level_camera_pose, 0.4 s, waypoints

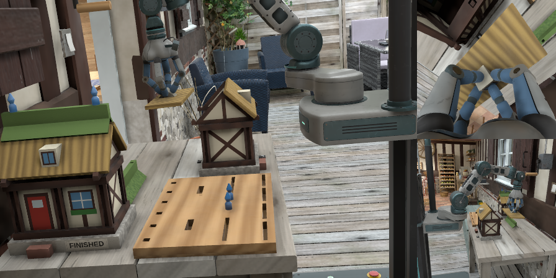R -155 227 1517, 6 100 0, -99 6 13, 19, tips 0 -20 154, 24 0 157, 0 18 154, -25 0 157. Base. Camera 460, -2 25 97, 100 10 0
R461557629506600500401506513019t500500500i500500500m500500500r500500500 B500500500

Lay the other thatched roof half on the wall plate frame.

R481549609532595498406532508004t500506497i477500487m499489495r524500487
